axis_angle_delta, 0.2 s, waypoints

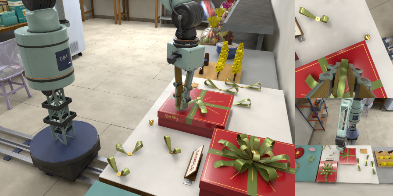R 932 -259 111, 0 0 -100, -84 54 0, 19. Base. Camera 1130 -1101 600, -34 81 -48, 93 38 -1

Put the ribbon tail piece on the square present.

position: 0.0 0.0 -0.9; rotation: -0.66 -0.58 -0.48 0.1; gripper: 1.8
base: 0.0 0.0 0.0
